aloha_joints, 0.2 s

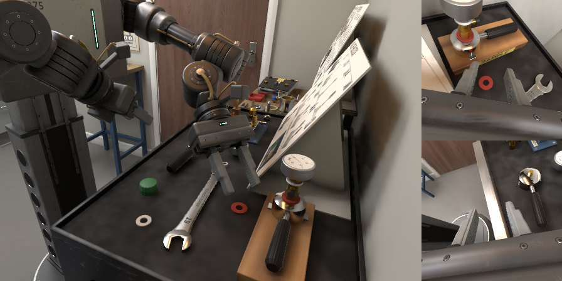R joints 69 33 -56 127 -70 4 -96, 402 -26 104, -9 74 -67, 99 12 0, 46. L joints 72 10 -70 87 -52 -50 -73, 678 -44 59, 71 -35 -61, -45 -89 0, 44. Torso joints 767. Camera 845 -392 337, -49 74 -46, 82 57 4
[1.249, 0.181, -1.230, 1.524, -0.913, -0.876, -1.272, 0.40, 1.200, 0.569, -0.984, 2.220, -1.222, 0.072, -1.675, 0.42, 0.767]

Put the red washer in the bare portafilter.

[1.246, 0.181, -1.235, 1.523, -0.902, -0.876, -1.278, 0.40, 1.200, 0.570, -0.984, 2.221, -1.222, 0.072, -1.675, 0.42, 0.767]
